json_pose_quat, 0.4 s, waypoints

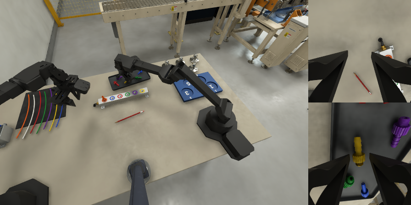R 553 -120 25, 23 -13 -96, 93 33 17, 32. L 379 165 150, 0 -1 -100, 85 -52 0, 38. Camera -94 -29 657, 52 -23 -82, -40 -92 0
{"right": {"position": [0.553, -0.120, 0.025], "rotation": [0.132, 0.580, 0.804, 0.012], "gripper": 0.032}, "left": {"position": [0.379, 0.165, 0.150], "rotation": [0.002, 0.873, 0.488, -0.003], "gripper": 0.038}}

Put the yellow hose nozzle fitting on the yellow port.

{"right": {"position": [0.552, -0.120, 0.024], "rotation": [0.129, 0.579, 0.805, 0.009]}, "left": {"position": [0.380, 0.165, 0.150], "rotation": [0.004, 0.873, 0.488, -0.003]}}
